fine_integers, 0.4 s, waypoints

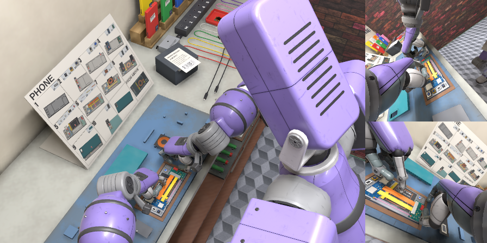R 414 -90 29, 0 1 -100, 100 -5 0, 11, tips 17 29 106, 18 66 107, 7 44 74, -10 40 66. L 424 51 48, 0 4 -100, 0 100 4, 0, tips 33 -78 94, 28 -110 121, 5 -40 64, -10 -38 59. Base. Camera 86 478 1057, 30 -55 -78, -88 -47 0
41352,-9020,2889,-22690,-21636,-135,1096,1727,2881,10596,1765,6572,10748,662,4380,7403,-976,4018,6587,42432,5130,4783,-71,31409,582,0,3275,-7784,9426,2849,-11007,12128,531,-4047,6354,-982,-3758,5905,0,0,0

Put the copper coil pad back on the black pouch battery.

43831,-11017,4259,-16836,-26430,-164,1098,1723,2810,10595,1761,6614,10790,662,4356,7375,-974,4015,6542,42407,5138,4778,-71,31412,585,0,3284,-7838,9389,2769,-10960,12082,529,-4049,6346,-985,-3760,5897,2,7,1
